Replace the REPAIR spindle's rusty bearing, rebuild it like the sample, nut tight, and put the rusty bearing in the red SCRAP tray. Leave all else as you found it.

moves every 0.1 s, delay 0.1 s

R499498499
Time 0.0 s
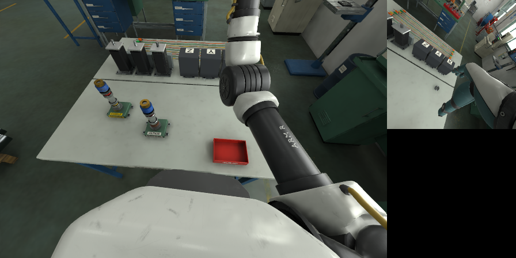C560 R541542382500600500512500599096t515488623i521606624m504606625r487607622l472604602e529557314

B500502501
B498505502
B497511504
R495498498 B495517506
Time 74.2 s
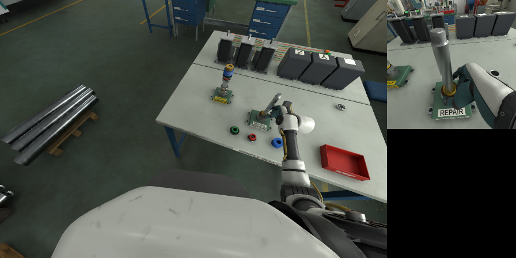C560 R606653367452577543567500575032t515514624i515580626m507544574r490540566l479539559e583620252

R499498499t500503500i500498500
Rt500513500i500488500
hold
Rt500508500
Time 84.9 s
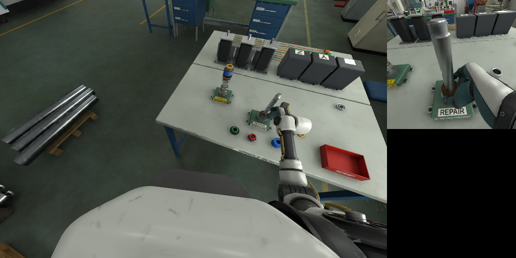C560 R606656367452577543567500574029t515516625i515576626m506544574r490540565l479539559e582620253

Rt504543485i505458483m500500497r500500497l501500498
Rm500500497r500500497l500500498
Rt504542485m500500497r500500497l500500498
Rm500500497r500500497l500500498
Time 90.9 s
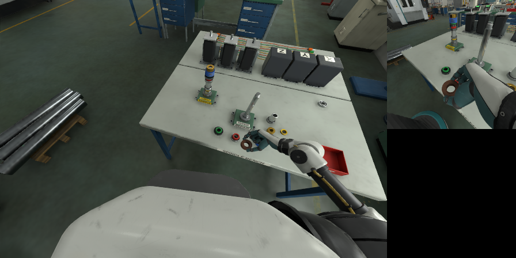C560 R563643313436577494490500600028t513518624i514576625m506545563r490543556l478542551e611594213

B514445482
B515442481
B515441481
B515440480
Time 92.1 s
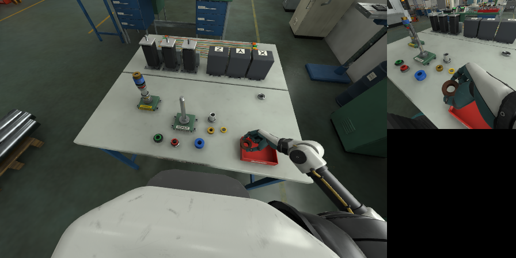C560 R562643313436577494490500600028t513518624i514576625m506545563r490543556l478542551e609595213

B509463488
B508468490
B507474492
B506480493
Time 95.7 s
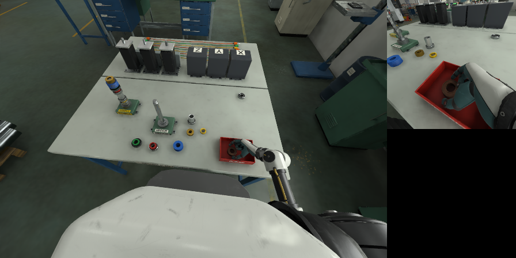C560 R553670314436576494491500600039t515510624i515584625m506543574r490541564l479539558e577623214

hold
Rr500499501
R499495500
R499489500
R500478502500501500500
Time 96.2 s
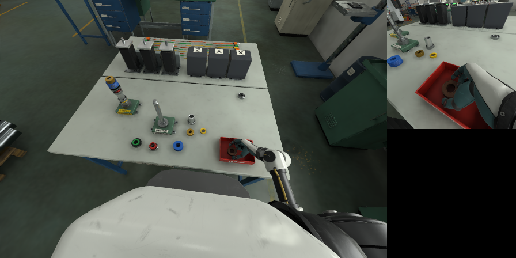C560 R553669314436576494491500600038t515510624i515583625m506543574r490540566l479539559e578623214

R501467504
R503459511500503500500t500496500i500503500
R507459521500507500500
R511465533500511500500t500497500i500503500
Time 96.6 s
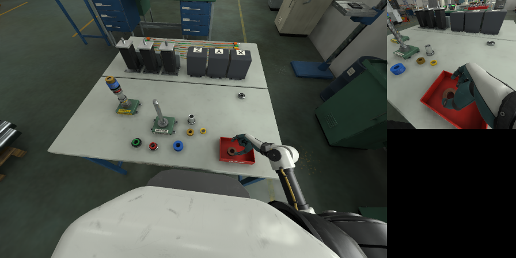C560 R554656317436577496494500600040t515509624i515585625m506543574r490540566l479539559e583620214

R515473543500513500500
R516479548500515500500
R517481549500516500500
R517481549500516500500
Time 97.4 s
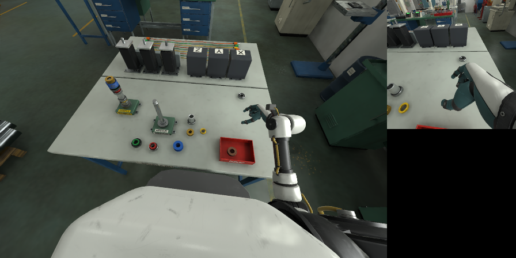C560 R568639353439577521534501594043t515507624i515586625m506543574r490540566l479539559e576625241

R517481549501516499500
R517482549500516499500
R516481548500516499500
R517481548500516500500
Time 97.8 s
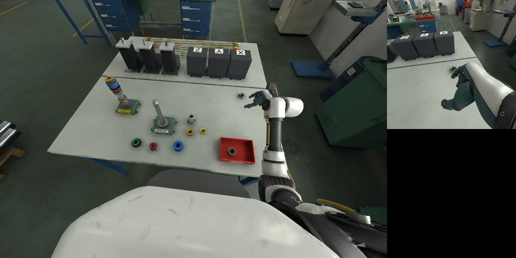C560 R576632373445577534553501585043t515507624i515586625m506543574r490540566l479539559e569624260

R517481548500516500500
R517481548500516499500
R516480548501516499500
R515481547501516499500
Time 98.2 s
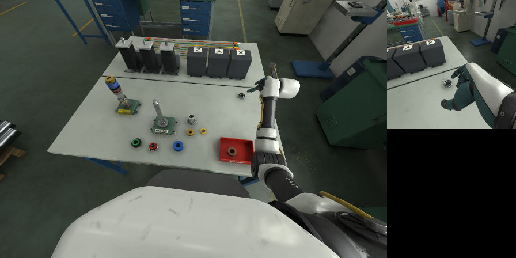C560 R583625393453577544570501572043t515507624i515586625m506543574r490540566l479539559e563615279

R515482544500515499500
R512485536500513499500
R508489525500509499500
R504494513500505499500
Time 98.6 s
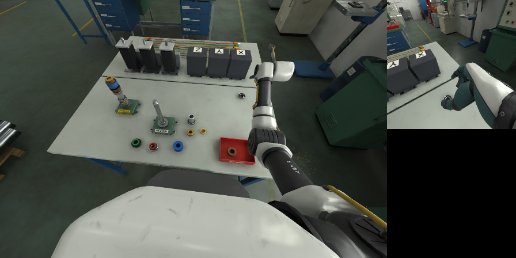C560 R589619410463577552582501557043t515507624i515587625m506543574r490540566l479539559e560602295

hold
R500498499501501500500
hold
R499498499
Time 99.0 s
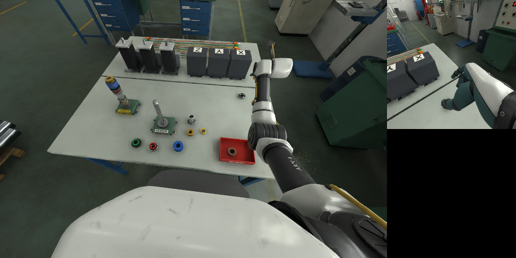C560 R590618412464577554584501555043t515507624i515587625m506543574r490540566l479539559e559598298

hold
hold
R499498498
hold
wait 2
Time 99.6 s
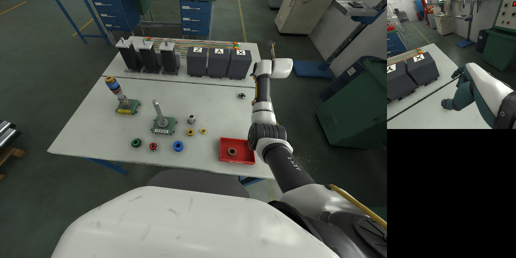C560 R590618412464576554584500555043t515507624i515586625m506543574r490540566l479539559e559598298

hold
R499501498e500502500
R499507498e500508500
R499515499e500516501
R498522499e500522501
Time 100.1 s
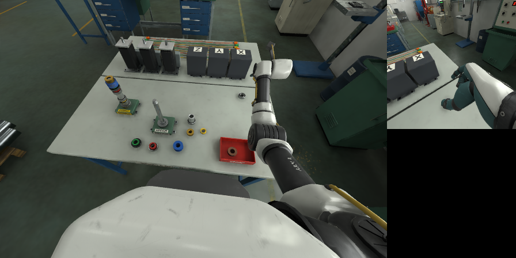C560 R591619412464576554584500555043t515507624i515586625m506543574r490540566l479539559e559598297

R498527499e500525501
R499524499e500524501
R499521499e501523501
R499519499e501522502
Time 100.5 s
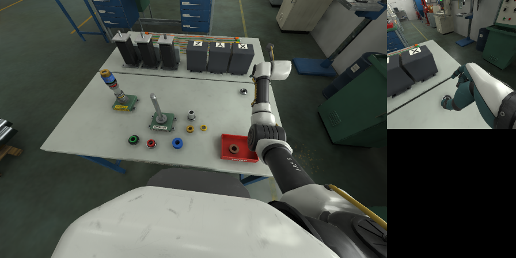C560 R590621411464577554584501555043t515507624i515587625m506543574r490540566l479539559e559598297

R499518499e501522502
R499518499e501523502
R499519499e501524502
R499519499e501524502
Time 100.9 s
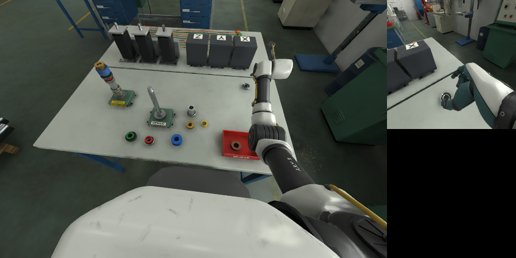C561 R590620410464576554584501555043t515507624i515586625m506543574r490540566l479539559e559598296

R499519499e501523502
R499518499e501523502
R498518499e501523502
R498517499e501524502
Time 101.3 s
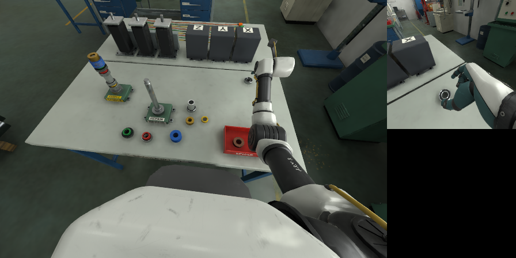C562 R590620408464576554584500555043t515507624i515586625m506543574r490540566l479539559e559599294

R499516499e501524503
R499513499e502524503
R499507499e501518503
R499500499
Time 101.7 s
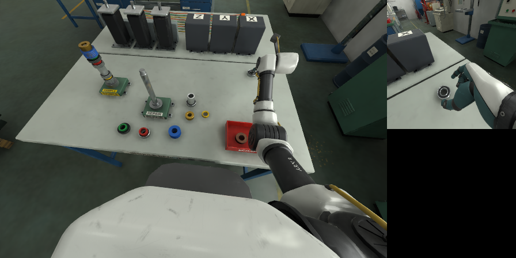C563 R590618405464576554584501555043t515507624i515587625m506543574r490540566l479539559e559600292

R499496499
hold
hold
hold
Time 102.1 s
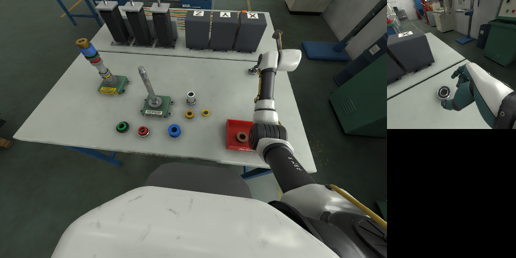C563 R590616405464576554584500555043t515507624i515587625m506543574r490540566l479539559e559601292

R498505502
R496510505500500499500
R495519510
R494525513
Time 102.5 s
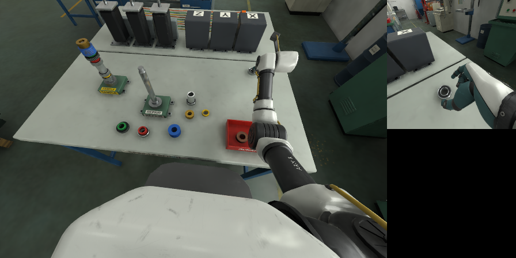C563 R589619406465577554584500555043t515507624i515587625m506543574r490540566l479539559e558601292

R494527512
R494525509
R495520505
R496514503
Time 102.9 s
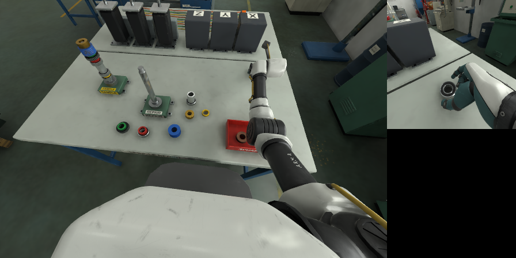C563 R587630411465577553583500555043t515507624i515586625m506543574r490540566l479539559e556598295

R498507500
hold
hold
R499499499
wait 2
Rt499512500i500488500
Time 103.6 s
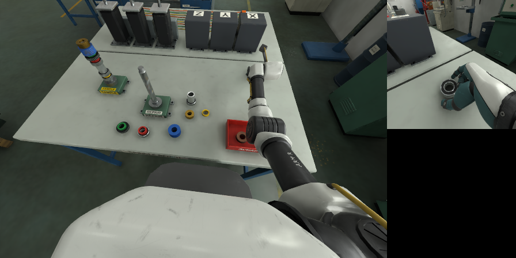C563 R587633412465577554584500555043t516507624i515587625m506543574r490540566l479539559e556597296

Ri500487500
Rt499512500i500488500
Rt499505500i500501500
Rt500506499i501492499m500500499r500500499l500500499
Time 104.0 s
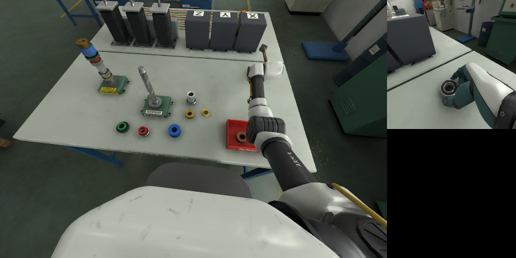C563 R587633412465577554584500555031t516515625i515578626m506543574r490540566l479539559e556596296

Rt501516498i502482497m500500497r500500497l501500498
Rt501522495i503474494l501501497
Rm500500497r500500497
Rt501526495i503475494m500500497r500500497l501500497
Rm500500497r500500497l500500498
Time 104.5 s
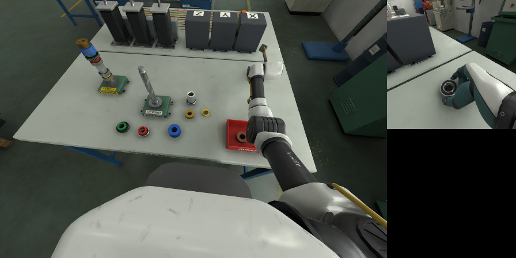C563 R587633412465577554584500555029t516515624i516576625m506543571r490540563l479540557e556597296

Ri502475494m500500497r500500497l500500498
Rm500500497r500500497l500500498
hold
R499498499m500500497r500501497l500501498
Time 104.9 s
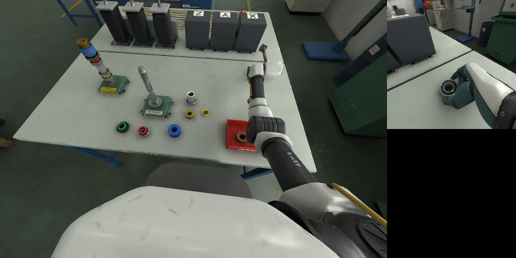C563 R587633412465577554584500555029t516516624i515576625m506543567r490540560l479540554e556596296

R499492499
R499483499
R500467498m500501498r499501499l500501499
R502455494
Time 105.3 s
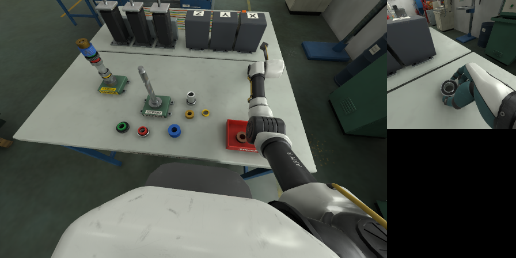C563 R587630412465577554584500555029t515516624i514576625m506543564r490541557l479540552e556597296

R509453481500498500500
R516461468500496500500m500501499r500502499l500501499
R523474456500495500500
R526483451500494500500
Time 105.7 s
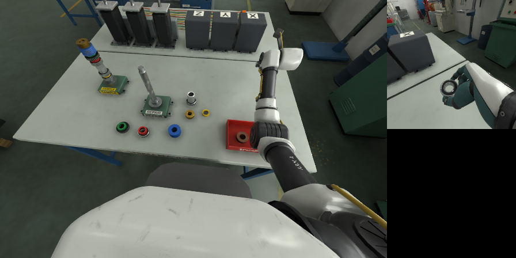C563 R591614403463577553582500557030t515516624i514576625m506545563r490542556l478542551e560600292

R528489447500493500500
R528490446500493500500
R528490446500493500500
R527489446500493500500
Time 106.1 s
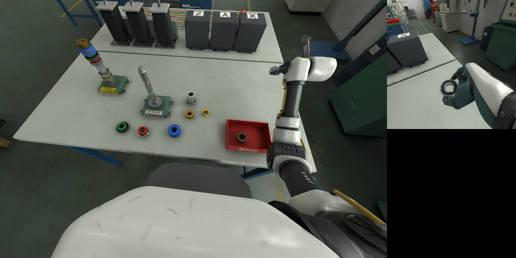C563 R602610383459577550577499564030t515516624i514576625m506545562r490543556l478542551e574609277

R528489446500493500500
R527490448499493501500
R525491452499494501500
R522491457500495500500
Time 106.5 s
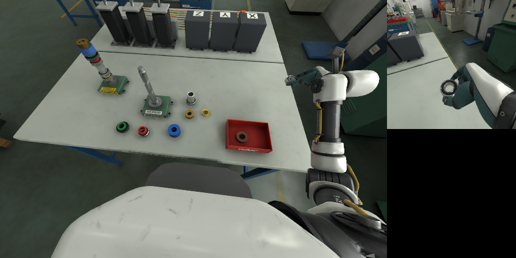C563 R613607363455577545571500571030t515516624i514576625m506545562r490543556l478542551e597607254

R517492466500496500500
R512493475500497500500
R506495485500498501500
R502497493
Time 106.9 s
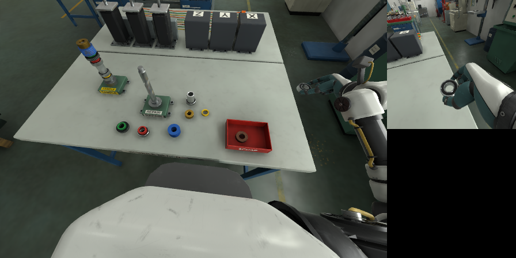C563 R619604350453577543567500574030t515516624i514576625m506545562r490543556l478542551e616588233

R500498498500499500500
hold
hold
R499497500
R499494499e500497500
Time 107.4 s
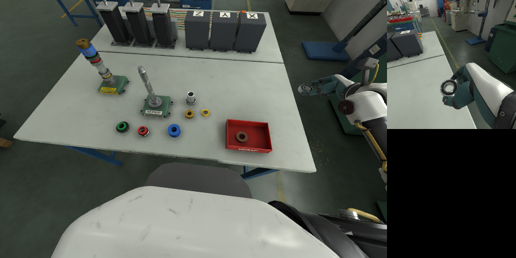C563 R619604349452577543567500575030t515516624i514576625m506545562r490543556l478542551e619582229

R499487499e499493500
R499479499e497488501
R499474499e496485502
R498469499e497481502
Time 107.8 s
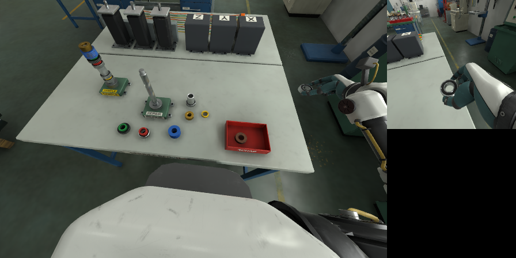C563 R619604350452577543567500575030t515516624i514576625m506545562r490543556l478542551e619583231

R498470499e497481502
R499474500e496482502
R499477500e495483502
R499476500e496482501
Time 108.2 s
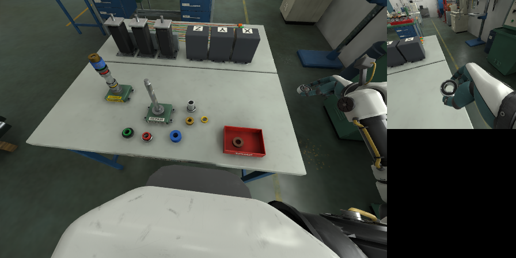C561 R620602353452577543567500575030t515516624i514576625m506545562r490543556l478542551e618586235

R499476500e497481501
R499477500e497481501
R498477499e497480500
R498475499e498478500
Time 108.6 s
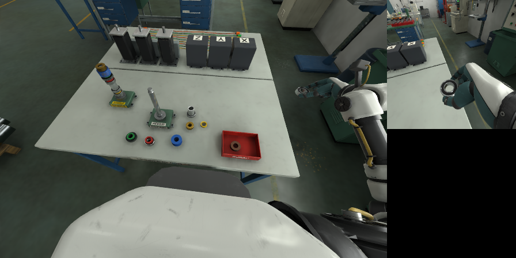C560 R620603355452577543567500575030t515516624i514576625m506545562r490543556l478542551e616589238

R498476500e498478500
R499477500e498479501
R499480500e498480500
R499486500e498484499
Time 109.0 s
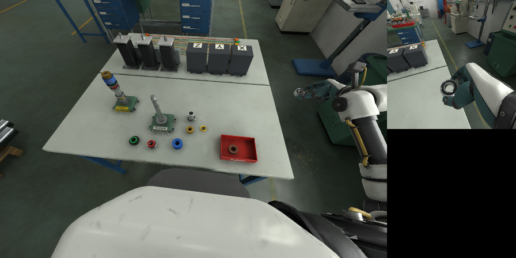C560 R620604356452577543567500575030t515516624i514576625m506545562r490543556l478542551e615591239

hold
hold
hold
hold
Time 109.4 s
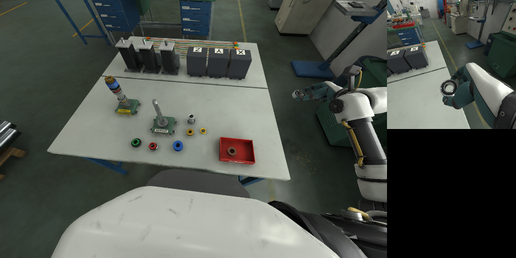C560 R620607356452577543567500575030t515516624i514576625m506545562r490543556l478542551e614592239

hold
hold
B500502501
B498506502
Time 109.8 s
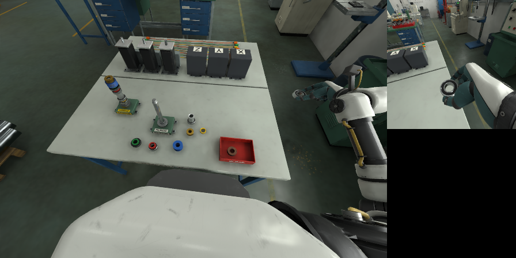C560 R620606356452577543567500575030t515516624i514576625m506545562r490543556l478542551e614592239

B496513504
R496496499 B494520506
B493528509
B491534511
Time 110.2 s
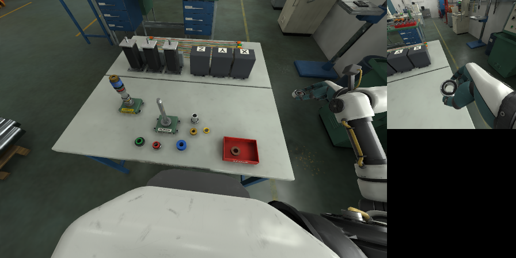C560 R619606356452577543567500575030t515516624i514576625m506545562r490543556l478542551e614592239

B489540513
B487545514
B486551516
B485554517
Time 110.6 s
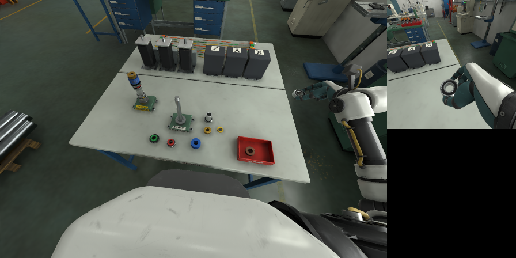C560 R619606356452577543567500575030t515516624i514576625m506545562r490543556l478542551e616592239

B484557518
B483560519
B482562520
B482563520
